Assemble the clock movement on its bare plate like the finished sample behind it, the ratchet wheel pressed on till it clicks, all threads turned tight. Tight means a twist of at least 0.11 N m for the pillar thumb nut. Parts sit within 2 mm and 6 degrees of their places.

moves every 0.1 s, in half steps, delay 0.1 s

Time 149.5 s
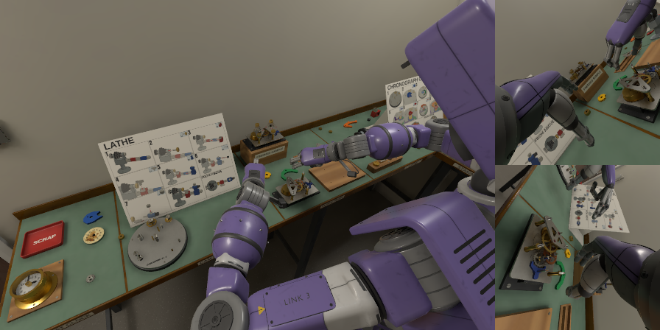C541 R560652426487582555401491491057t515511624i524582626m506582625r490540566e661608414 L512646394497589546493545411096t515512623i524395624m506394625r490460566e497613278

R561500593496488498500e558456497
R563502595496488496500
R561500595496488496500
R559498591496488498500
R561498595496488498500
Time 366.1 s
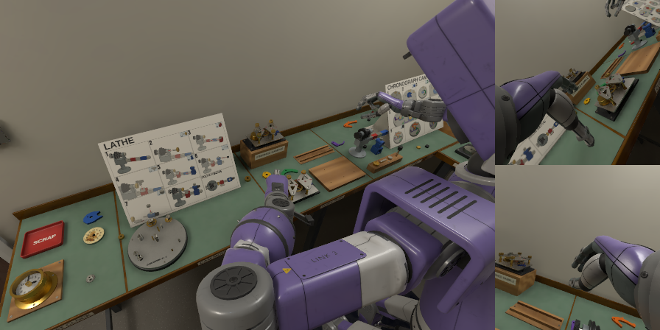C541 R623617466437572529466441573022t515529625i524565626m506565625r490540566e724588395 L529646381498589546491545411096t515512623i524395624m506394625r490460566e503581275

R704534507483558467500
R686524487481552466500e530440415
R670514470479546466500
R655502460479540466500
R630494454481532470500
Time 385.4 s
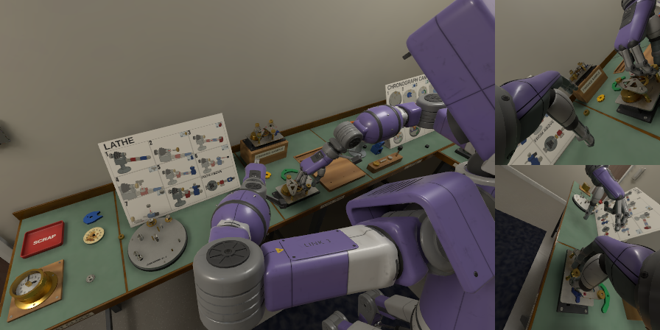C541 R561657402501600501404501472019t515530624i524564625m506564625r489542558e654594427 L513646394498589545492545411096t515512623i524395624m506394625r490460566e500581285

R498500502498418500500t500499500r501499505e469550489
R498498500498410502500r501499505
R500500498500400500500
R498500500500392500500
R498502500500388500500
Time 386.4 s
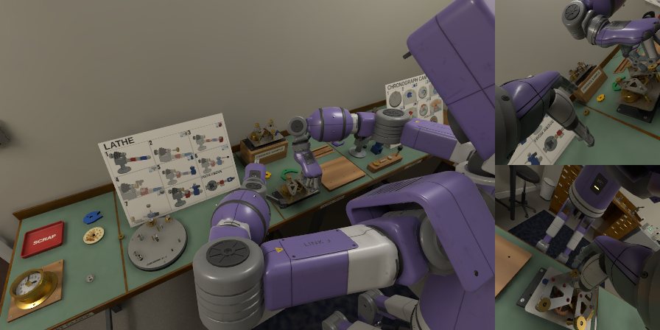C541 R560656402500600498551499414021t515529624i524565625m506564625r490540566e616600412 L513646394498589545492545411096t515512623i524395624m506394625r490460566e500581285

R502502502504494500500
hold
Rt500502500i500499500m500498500
Rt500505500i500496500m500496500
R500500502m500496500
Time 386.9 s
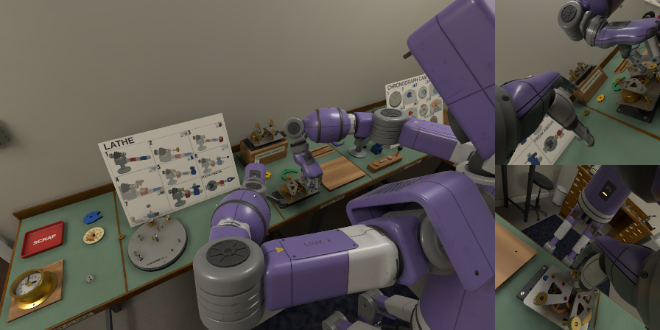C541 R560657402500600500555500417019t515530624i524564625m506564625r490540566e613599410 L513646394498589545492545411096t515512623i524395624m506394625r490460566e500581285

Rt500504500i500496500m500496500
Rt500502500i500496500m500496500
Ri500499500m500499500
Rt501509497i499497499m500497498r500500498
Rt502516495i498494498m499494497r500500497
R500500500500506500500t502517494i499493497m499493496
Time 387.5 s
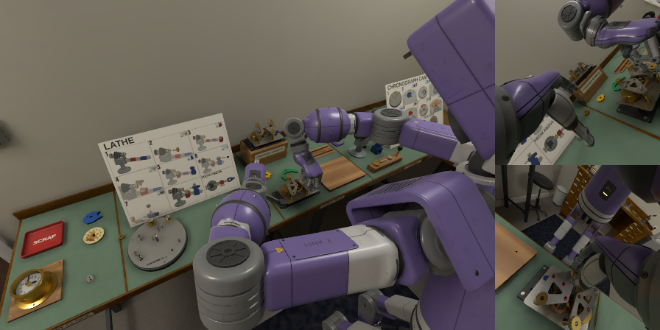C541 R560657402500600500555500417011t515534624i524561625m506560625r490540565e613599410 L513646394498589545492545411096t515512623i524395624m506394625r490460566e500581285

R500500500500542500500i499492497m499492497r500500497
R500500500500586500500t501510497i499494498m500494498r500500497e570512546
R502500502500610500500m500495498
R502500502500612502500t502511496i498493498r500500497e609510550
R502500500500612502500t503513496m500494498
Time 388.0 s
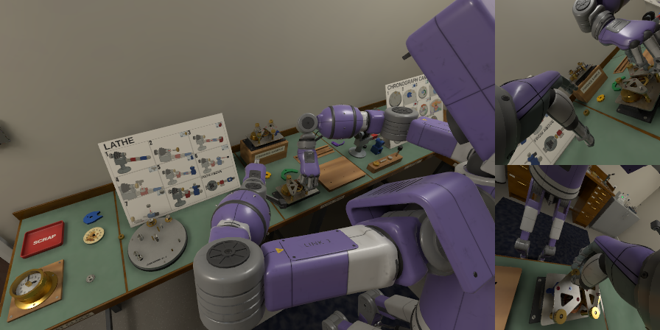C541 R560657403501600501495501400009t514536624i524560625m506559625r490540560e626601418 L513646394498589545492545411096t515512623i524395624m506394625r490460566e500581284

R502500500500612502500t503515495i498491497m500493497r500501497e603494533
R502500500498604502500
R502500500498594502500
R500500500500588502500r499501499e547464512
R500500498500582500500e531474507
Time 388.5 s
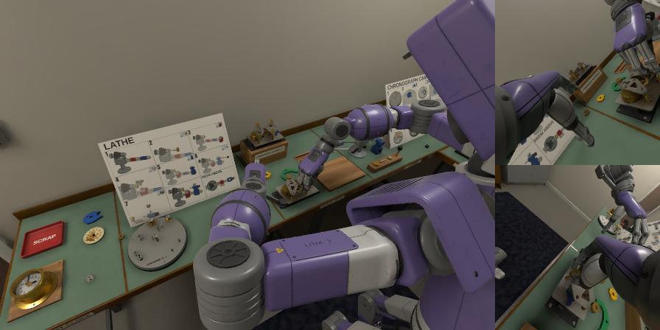C541 R561657403501600500415501447009t514536624i524560625m506558624r490541557e650599426 L513646394498589545492545411096t515512623i524395624m506394625r490460566e500581284

R500500498500580500500
R500500498500582500500
R500500498500586500500
R498500498500592502500
R498500500500602502500
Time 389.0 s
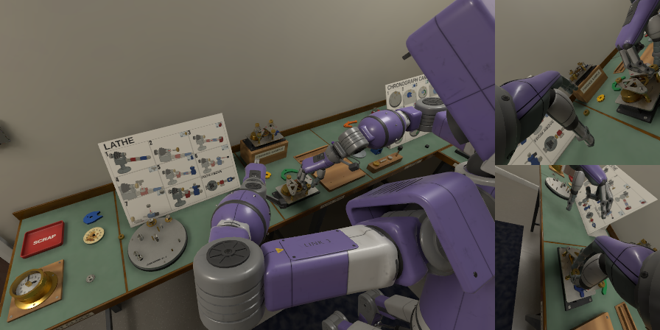C541 R561657402501600500402501521009t514536624i524560625m506558624r489542556e654597427 L513646394498589545492545411096t515512623i524395624m506394625r490460566e500581285

R498500500500608500500
R496500500502614500500e407534470
R496498500502612498500
R498498500502574498500m500495498r500501499
R498500500502530498500
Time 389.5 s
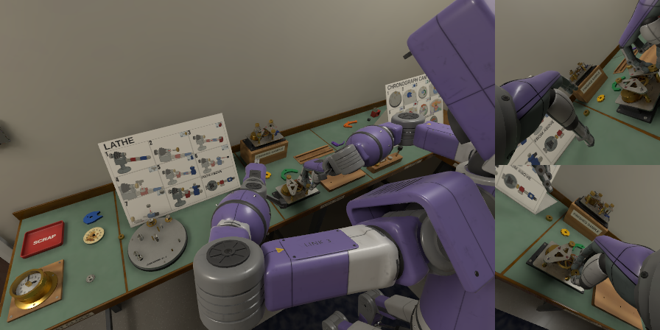C541 R560657402500600499461501592009t513535624i523559625m506558624r489542556e636608421 L513646394498589545492545411096t515512623i524395624m506394625r490460566e500581285

hold
hold
R498500502500498498500t504513496i499494498m500496498
R498498502500488498500t502505498i500498499m500498499
R500500502500448500500t500499500i500501500m500501500e542478522
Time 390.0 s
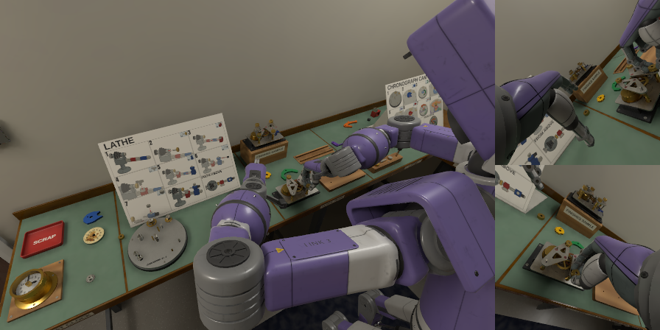C541 R560657402500600500465500594009t513535624i523559625m506558625r489543555e633609419 L513646394498589545492545411096t515512623i524395624m506394625r490460566e500581285

R500500502500410500500t500499500i500501500
R502500502500390498500t500499500i500502500m500502500e587462530
R502500502500388498500t500499500i500503500m500503500
R500500502498394498500t500497500i500504500m500504500
R500502502498404500500e537448513
